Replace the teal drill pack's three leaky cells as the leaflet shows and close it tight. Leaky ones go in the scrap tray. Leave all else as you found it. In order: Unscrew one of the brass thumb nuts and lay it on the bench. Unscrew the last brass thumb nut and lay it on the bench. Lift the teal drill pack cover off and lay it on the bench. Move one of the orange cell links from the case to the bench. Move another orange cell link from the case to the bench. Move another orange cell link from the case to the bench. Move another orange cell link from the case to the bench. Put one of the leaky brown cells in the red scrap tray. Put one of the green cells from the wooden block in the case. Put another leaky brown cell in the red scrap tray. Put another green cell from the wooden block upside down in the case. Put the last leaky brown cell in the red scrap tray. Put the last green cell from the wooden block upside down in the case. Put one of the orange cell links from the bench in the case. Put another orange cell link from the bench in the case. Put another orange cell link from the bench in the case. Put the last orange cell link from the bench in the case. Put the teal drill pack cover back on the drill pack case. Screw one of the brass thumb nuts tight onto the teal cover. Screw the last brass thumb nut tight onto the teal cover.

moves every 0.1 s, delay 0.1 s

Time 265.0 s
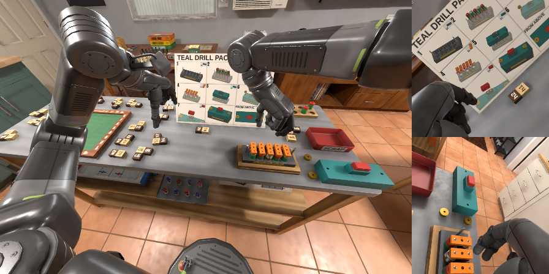C547 R547578327501600500580500440046t515516624i524577626m506577626r490540566l479539559e568518278 L468566334500600499468499405072t515512623i515395624m506457575r490460568l479461563e402568311 E518540

Lr500500498l500500498
Ll500500498
Ri500501500
Rt500495501i498507501m499492496
Rt500485501i496517501m499478483
Rt500477499i495523499m499469464
Rt500478498i494520497m500476460
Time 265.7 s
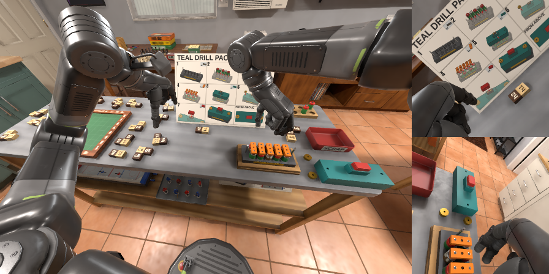C547 R547578327501600500580500440051t515510625i522585627m506567619r490540566l479539559e568518278 L469566334500600499468499405072t515512623i515395624m506457575r490460566l478461560e402568311 E518540

Ri495512497m501490469
Rm501497487
Rm501499494
Rt500499500m500500497
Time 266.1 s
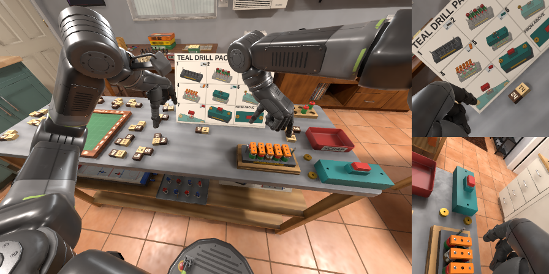C547 R547578327501600500580500440071t515489623i516606624m506543577r490540566l479539559e569518278 L469566334500600499468499405072t515512623i515395624m506457575r490460566l478461560e402568311 E518540

hold
hold
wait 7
R508499496500496500500t500507502i499488502e504493495 Lt500495502i500511502
R516498492500491500500t500513502i499483502e510485489 Lt500489502i500517502
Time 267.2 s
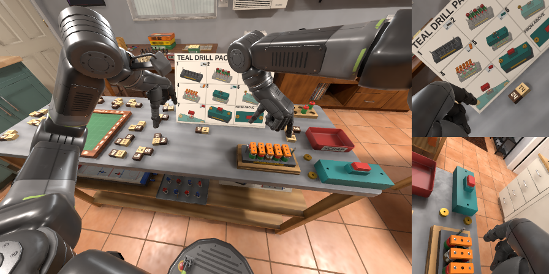C547 R547578327501600500580500440071t515488623i515606624m506543574r490540566l479539559e569518278 L469566334500600499468499405072t515512623i515395624m506457575r490460566l478461560e402568311 E518540

R528496486500484500500t500513501i500484501e523479481 Lt500489501i500516501
R537494482500478500500t500510500i500489500e535480475 Lt500488500i500511500
R545493479500470500500i500489500e546481468 Lt500490500i500504500
R547492478500465500500i500488500e552484461 Lt500496500i500501500
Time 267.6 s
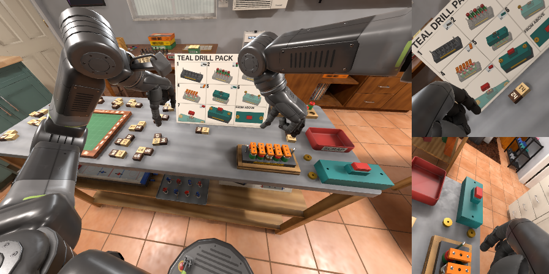C547 R556578323501600500590500456049t514502626i515587625m506543574r490540566l479539559e576512272 L469566334500600499468499405050t515499625i515413625m506457575r490460566l478461560e402569311 E518540

R546491478500462500500t500502498i500488500e554488456 Lt500489500i501514499m500500498r500500499l501500498
R545491479500462500500t500507499i500488500e554494453 Lt500499500i500502500m500500499r500499500l501500500
R544491479499462500500t500510500i500494500e555502449 Lt500497500r500499500
R543492479499461499500t500511500i500495500e557512446 Lm500500501r500500501
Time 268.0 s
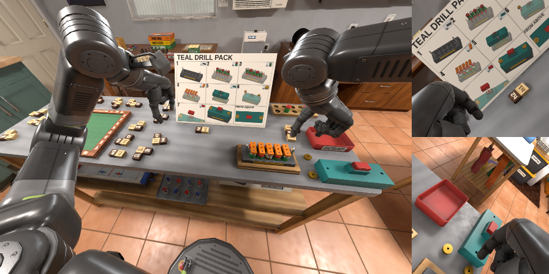C547 R573575315500600501600500502036t515507624i515572626m506543574r490540566l479539559e596507256 L468566334500600499468499405035t515490625i516423625m506457573r490460566l479461559e401568311 E518540

R543492479500461499500t500511500i500497500e556521441
R544492480500462500500t500511500e553527435 Li500499500
R546492479500462500500t500501500i500496499e548534430
R547493478500463500500t501509498i502488497m500500498r500500499l500501499e541541429 L501499499
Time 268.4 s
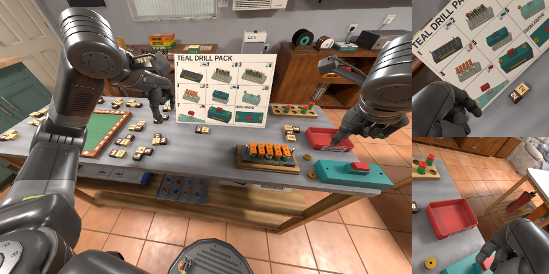C547 R589572308500600500587500550020t515520624i515568626m506543574r490540566l479539559e616513234 L468566335500600499468499405038t515490625i515417626m506457574r490460566l479461560e401569311 E518540

R544493479500467500500t500504500i500500499m500501500r500500501l500500501e532545437 L507499498e501494502
R540495481500473500500t500507499i500496499r501500500l500501500e523544449 L515500497500501500500e505489505
R532496485500480499500t501514497i501490497m500500498r500500498l500500498 L525502496500502500500e507483507
R522497489500487499500t500501500i499503501m500500501r499500500l501500500 L534505495500504500500e513482510
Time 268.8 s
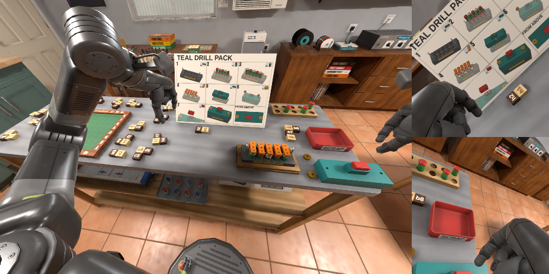C547 R605570300500600500558500581012t515527624i516563624m506544574r490540566l479539560e629529210 L471566335500600499468499405039t515490625i515416626m506457574r490460567l479461560e402567312 E518540

R511498494t500496501i499508502r500500501l500500501 L543508494500505500500e519479513
R503499497500498500500m500500502 L549510493500506500500e524477515
R500499499 L552512493500507499500e526474514
L554513493501508499500e531478514
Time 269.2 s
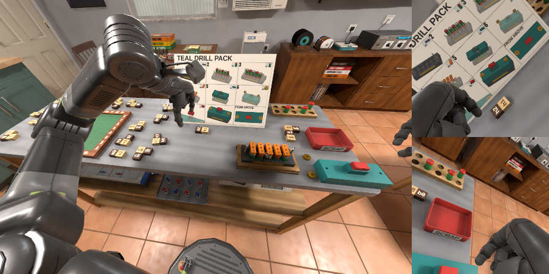C547 R611570298500600500548500588012t515528624i515566625m506544575r490540566l479539560e630535204 L486569333499600499463499407039t515490625i515416626m506457574r490460567l479461560e408559317 E518540

L554513493501508499500
L554513492501508499500
L554514492500508499500
L553513493500508499500
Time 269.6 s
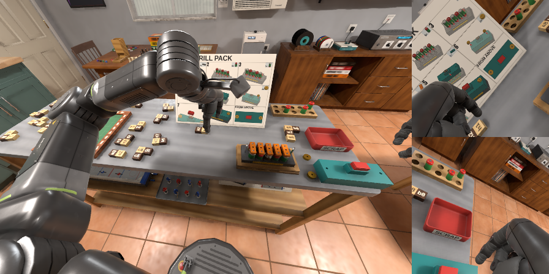C547 R611570297500600500548500588014t515526624i515566625m506544575r490540566l479539560e630535204 L506574330499600500453500412039t515490625i515416626m506457574r490460567l479461560e422554322 E518540

L552512493500507499500
L551510493500506499500
L545508493501505500500e542499503
L538506494501504500500e534498501
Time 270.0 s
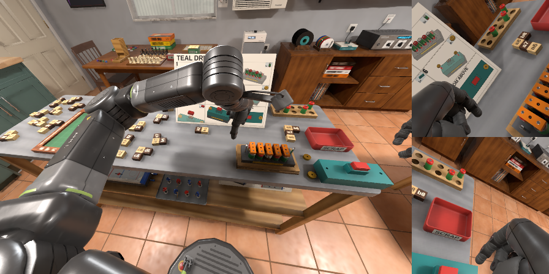C547 R611570297500600500548500588014t515526624i515566625m506544575r490540566l479539560e630535204 L528580327500600499445499417039t515490625i515416626m506457574r490460567l479461560e444556326 E518540

L527503496501503499500
L518501497
L509500498
hold
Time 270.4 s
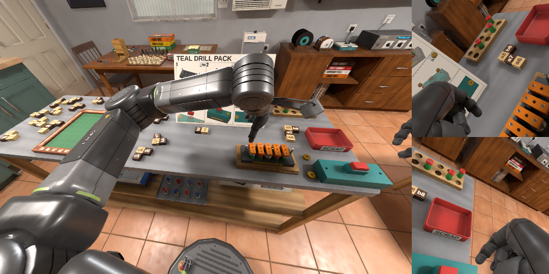C547 R611570297500600500548500588014t515526624i515566625m506544575r490540566l479539560e630535204 L538581326499600500442500419039t515490625i515416626m506457574r490460567l479461560e450556326 E518540

hold
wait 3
L498499500
L496499500
hold
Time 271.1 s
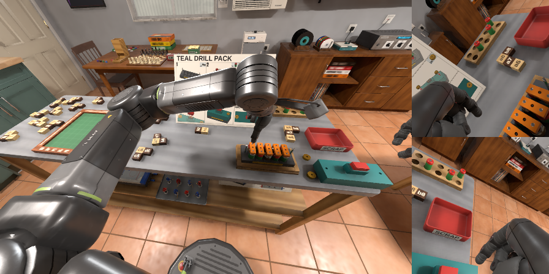C547 R611570297500600500548500588014t515526624i515566625m506544575r490540566l479539560e630535204 L539581325500600500442500419039t515490625i515416626m506457574r490460567l479461560e451556326 E518540

hold
hold
hold
B500496505
B499487516
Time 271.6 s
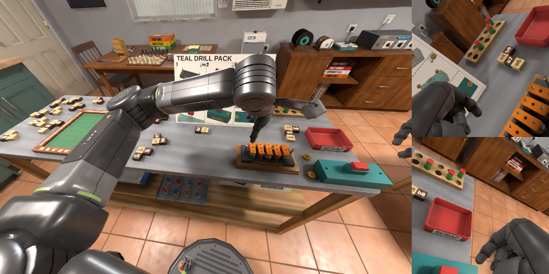C547 R611570297500600500548500588014t515526624i515566625m506544575r490540566l479539560e630535204 L538581326500600500442500419039t515490625i515416626m506457574r490460567l479461560e450556326 E518540

B498474532
B498463546
B498453557
B498445566
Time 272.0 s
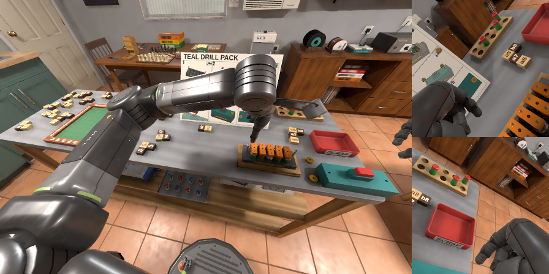C547 R611570297501600500548500588014t515526624i515566625m506544575r490540566l479539560e634535206 L539581325500600500442500419039t515490625i515416626m506457574r490460567l479461560e452556323 E518540

B498441572
B499439576
B499442573
R498499501 B499446567
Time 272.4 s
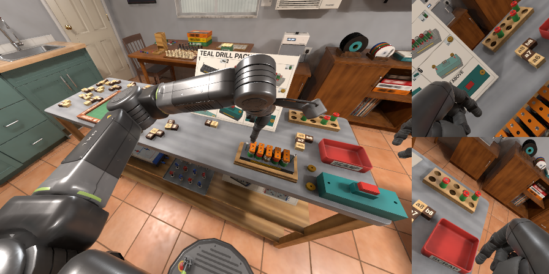C547 R611570298500600500548500588014t515526624i515566625m506544575r490540566l479539560e630535204 L539581326500600500442500419039t515490625i515416626m506457574r490460567l479461560e451556326 E518540

B498453558
B498461548
B498473534
B499486518
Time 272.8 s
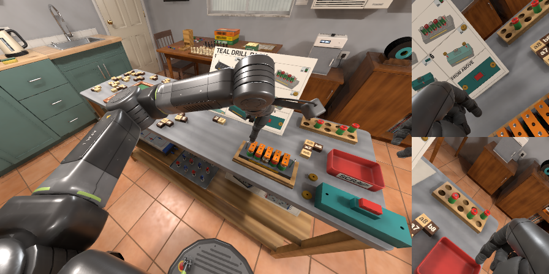C547 R611570298500600500548500588014t515526624i515566625m506544575r490540566l479539560e629535205 L538582326500600500442500419039t515490625i515416626m506457574r490460567l479461560e449556326 E518540

hold
hold
hold
hold
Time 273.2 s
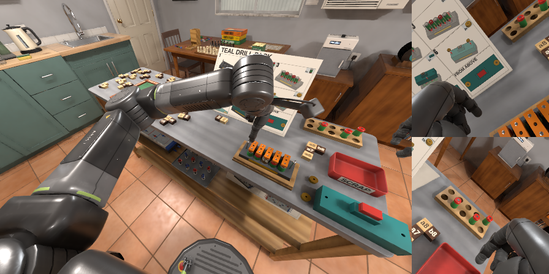C547 R611570298501600500548500588014t515526624i515566625m506544575r490540566l479539560e630535204 L538581326500600500442500419039t515490625i515416626m506457574r490460567l479461560e450556325 E518540

L502498498
hold
hold
hold
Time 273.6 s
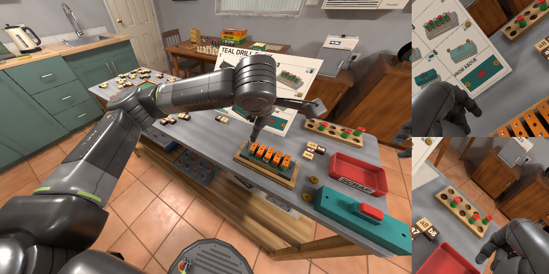C547 R611570298500600500548500588014t515526624i515566625m506544575r490540566l479539560e630535204 L539581326500600500442500419039t515490625i515416626m506457574r490460567l479461560e450556326 E518540

L499507499
R499499499 L501514499
L501519499500501500500
L501517499
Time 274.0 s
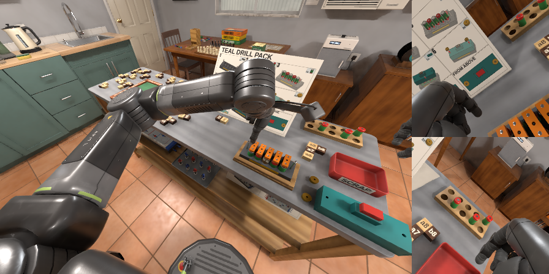C547 R611570298500600500548500588014t515526624i515566625m506544575r490540566l479539560e630535204 L539584325500600500442500419039t515490625i515416626m506457574r490460567l479461560e451558326 E518540

L499511499
hold
hold
L499499499
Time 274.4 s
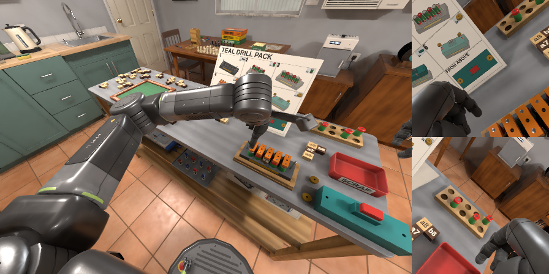C547 R611570297500600500548500588014t515526624i515566625m506544575r490540566l479539560e630535204 L539589325500600500441500419039t515490625i515416626m506457574r490460567l479461560e450561326 E518540

hold
L499502500
L499507500
L499514500
L499519499
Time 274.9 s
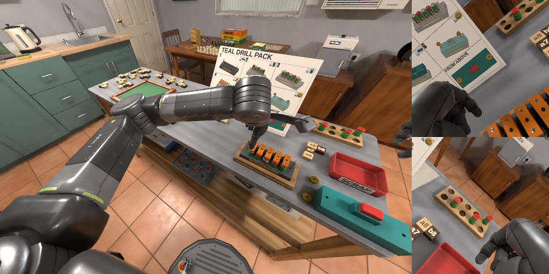C547 R611570298500600500548500588014t515526624i515566625m506544575r490540566l479539560e630535204 L539590325500600500441500419039t515490625i515416626m506457574r490460567l479461560e450561326 E518540

L499519499
L499515499
L499510499
hold
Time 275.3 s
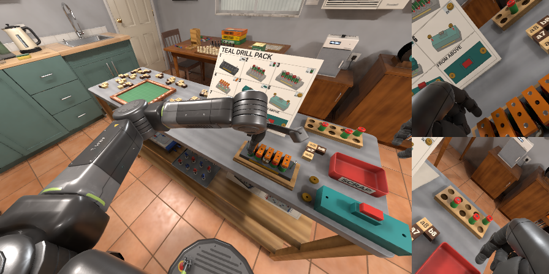C547 R611570297500600500548500588014t515526624i515566625m506544575r490540566l479539560e630535204 L539597325500600500441500419039t515490625i515416626m506457574r490460567l479461560e449565325 E518540

hold
L499499500
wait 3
Lt500496500i500505500
hold
hold
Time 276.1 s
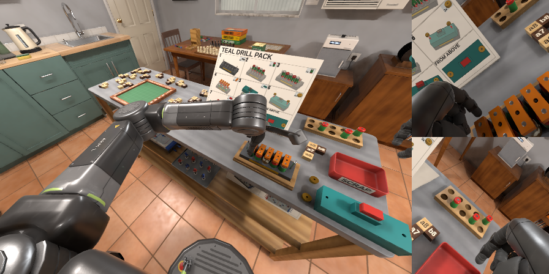C547 R611570298500600500548500588014t515526624i515566625m506544575r490540566l479539560e630535204 L539598325500600500441500419036t515488625i515419626m506457574r490460567l479461560e449566325 E518540

Lt500497500i500505500
Lt500497500i500505500
Lt500497500i500505500
Lt500496500i500500499
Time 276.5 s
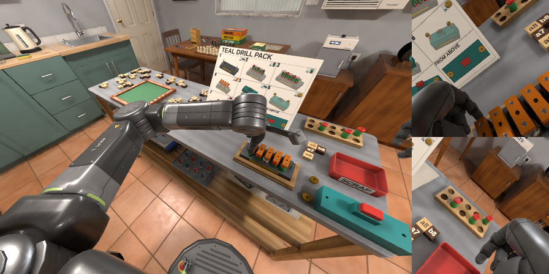C547 R611570297500600500548500588014t515526624i515566625m506544575r490540566l479539560e630535204 L539598325500600500441500419030t515485625i515424626m506457574r490460567l479461560e449566325 E518540

Lt500498499i500504499
Lt500491498i501511498m500500498r500500498l500500498
Lt501484497i502518497m500500497r500500497l500500497
Lt501482497i502520496m500500497r500500497
Lt501482497i502520496m500500497r500500497l501500497
Lt501481497m500500497r500500497
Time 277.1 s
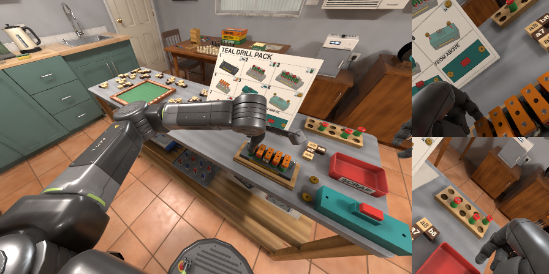C547 R611570297500600500548500588014t515526624i515566625m506544575r490540566l479539560e630535204 L539598325500600500441500419027t515483624i515425625m506457571r490460564l479461558e449566325 E518540

Lm500500497r500500497l501499498
Lm500500497r500500497l500500498
L498498499
L498492499m500500497r500499497l500500498
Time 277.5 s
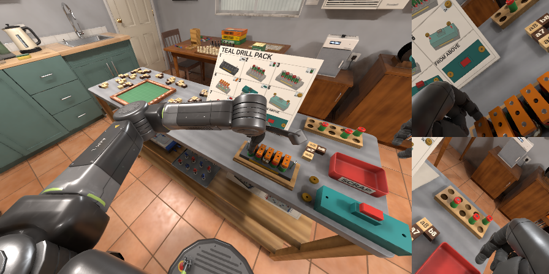C547 R611570297500600500548500588014t515526624i515566625m506544575r490540566l479539560e630535204 L539598325500600500441500419027t515483624i515425625m506456567r490460560l479461554e449566325 E518540

L498486499
L499479500m500500497l500499498
L498479499
L496478500m500499498r499499499l500499499e499486501
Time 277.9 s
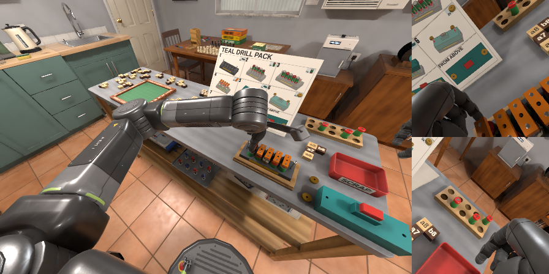C547 R611570297500600500548500588014t515526624i515566625m506544575r490540566l479539560e630535204 L539594325500600500441500419027t515483624i515425625m506456565r490459558l479460553e450564325 E518540

L491479499e494486501
L480483500
L469491499m500499500r500499499l500499499
L459504500499500500500
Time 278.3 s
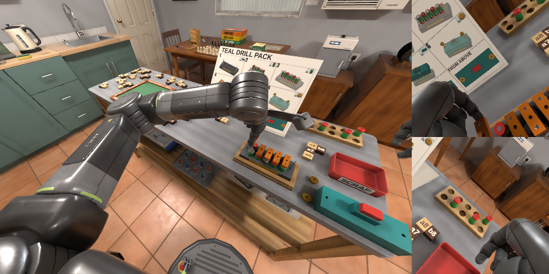C547 R611570298500600500548500588014t515526624i515566625m506544575r490540566l479539560e630535204 L536587325500600500441500419027t515483624i515425625m506455563r490459557l478459552e447560326 E518540

L454517500
L458530500
L466537499
L479539498e473520492
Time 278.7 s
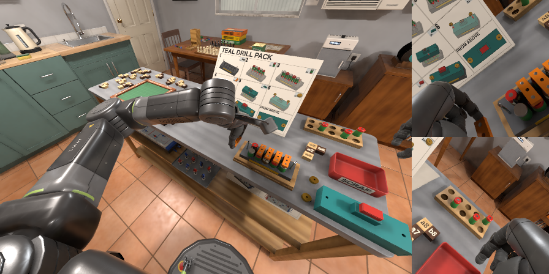C547 R611570298500600500548500588014t515526624i515566625m506544575r490540566l479539560e630535204 L521592326500600500441500419028t515483624i515425625m506455563r490458556l478458551e432564324 E518540

L488535499
L495529499
L498522499
L499518500
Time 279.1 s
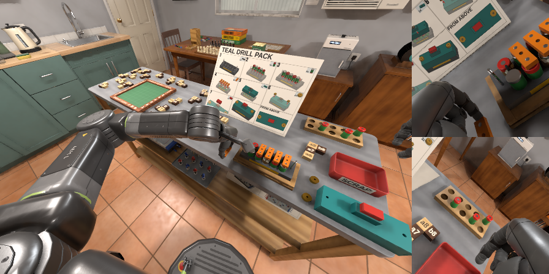C547 R611570297500600500548500588014t515526624i515566625m506544575r490540566l479539560e630535204 L516607326500600499441500419028t515483624i515425625m506455563r490458556l478458551e424572321 E518540

L499515500
L499509499
hold
L499499499
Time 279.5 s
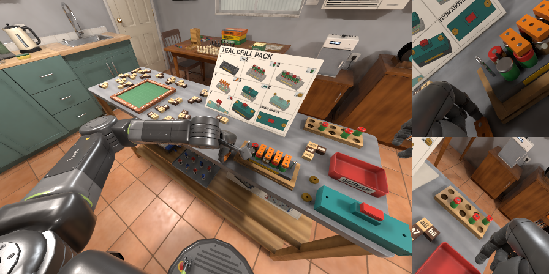C547 R611570298500600500548500588014t515526624i515566625m506544575r490540566l479539560e630535204 L516612326500600499441499419028t515483624i515425625m506455563r490458556l478458551e423575321 E518540

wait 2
Lt500491499i501510499
Lt501500500i500501500
Lt500501500i500499500
Lt500501500i500498500
Lt500501500i500498500
Lt500502500i500498500
Lt500506500i500493500m500501504r500500503l500501503
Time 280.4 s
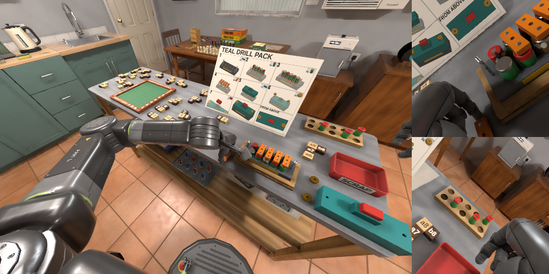C547 R611570298500600500548500588014t515526624i515566625m506544575r490540566l479539560e630535204 L516612326500600499441500419032t515485625i515422626m506455563r490458556l478458551e423575321 E518540

Li500494500m500502507r500501504
Lm500502507r500503505l501502506
Lt500501500m500500506r500501505
Lm500500505r500500504l500500503
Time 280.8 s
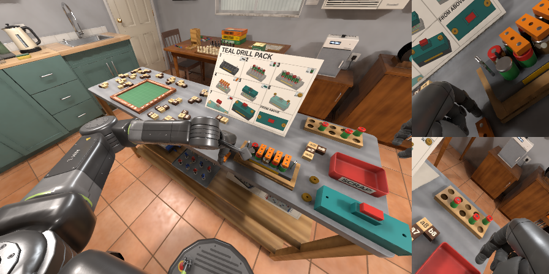C547 R611570298500600500548500588014t515526624i515566625m506544575r490540566l479539560e630535204 L516612326500600499441500419039t515491625i515416626m506457570r490460561l478460556e423575321 E518540

L499498499r500499503l500500502
Lr500500502l500500502
L499497500r500500502
hold
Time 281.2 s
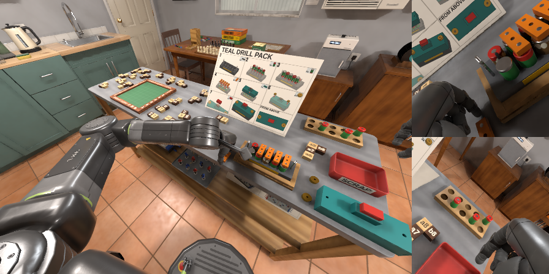C547 R611570298500600500548500588014t515526624i515566625m506544575r490540566l479539560e630535204 L516612326500600499441500419039t515491625i515416626m506457574r490459564l478460558e424575321 E518540

L499497500
L499493499
L499487499
L499479499
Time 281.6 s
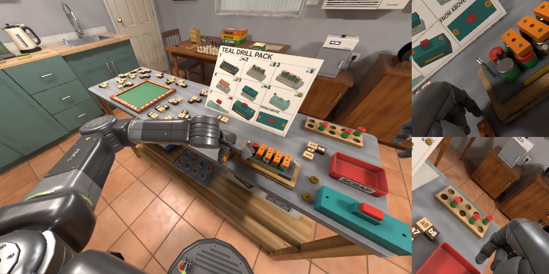C547 R611570298500600500548500588014t515526624i515566625m506544575r490540566l479539560e630535204 L516611326500600499441499419039t515491625i515416626m506457574r490459566l478460559e424574321 E518540

L500472499
L504464499e508479506
L510459498e516475508
L519459496
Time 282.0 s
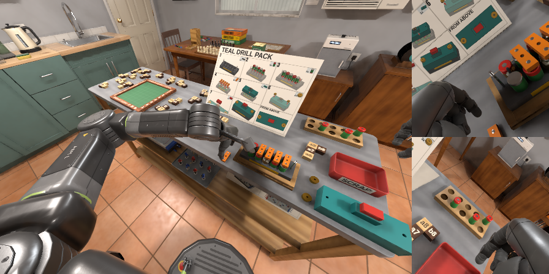C547 R611570298500600500548500588014t515526624i515566625m506544575r490540566l479539560e630535204 L516601326500600499441500419039t515491625i515416626m506457574r490459566l478460559e425570322 E518540

L527465495
L536474494
L543482494
L545492493
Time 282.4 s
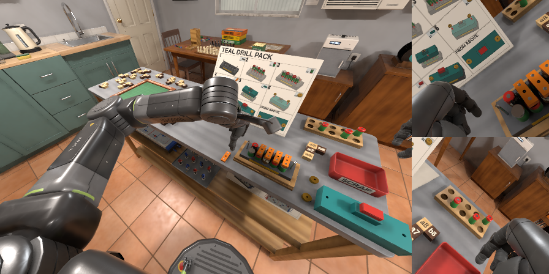C547 R611570298500600500548500588014t515526624i515566625m506544575r490540566l479539560e630535204 L528587324500600499441499419039t515491625i515416626m506457574r490459566l478460559e442560326 E518540

L540500494
L531504495
L521505496
L512504497
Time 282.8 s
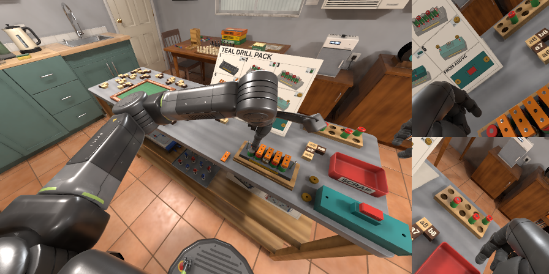C547 R611570298500600500548500588014t515526624i515566625m506544575r490540566l479539560e630535204 L542587322500600499441499419039t515491625i515416626m506457574r490459566l478460559e455560325 E518540

hold
hold
hold
L498505500e498500500
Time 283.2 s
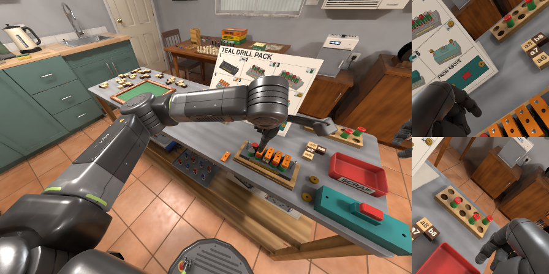C547 R611570298500600500548500588014t515526624i515566625m506544575r490540566l479539560e630535204 L545588321500600499441499419039t515491625i515416626m506457574r490459566l478460559e457560325 E518540

L499511499
L499517499
L499519499
L498518499
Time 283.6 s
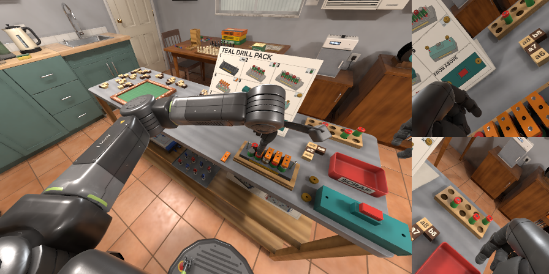C547 R611570298500600500548500588014t515526624i515566625m506544575r490540566l479539560e630535204 L545593321500600499441500419039t515491625i515416626m506457574r490459566l478460559e456562325 E518540

L498514499
L499507499
hold
hold
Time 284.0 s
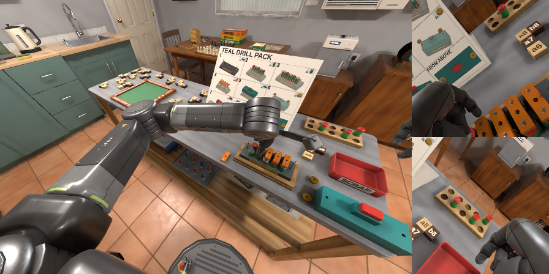C547 R611570298500600500548500588014t515526624i515566625m506544575r490540566l479539560e630535204 L545598321500600499441500419039t515491625i515416626m506457574r490459566l478460559e455566325 E518540

hold
Lt499496500i500504500
hold
Lt500496500i500505500
Lt500497500i500505500
Lt500497500i500505500
